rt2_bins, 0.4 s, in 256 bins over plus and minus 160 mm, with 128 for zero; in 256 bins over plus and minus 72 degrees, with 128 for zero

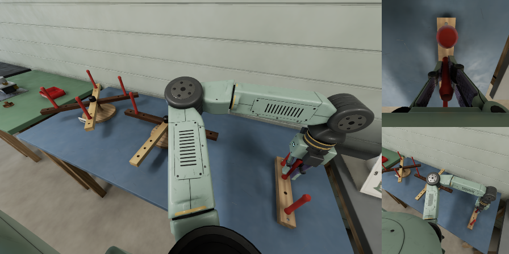R 598 -183 73, 0 0 -100, 1 -100 0, 11. Base. Head 23 42. Camera 233 33 503, 68 29 -67, 39 -92 0

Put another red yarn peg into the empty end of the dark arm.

0 131 150 169 128 128 128 240 128 128 128 128 128
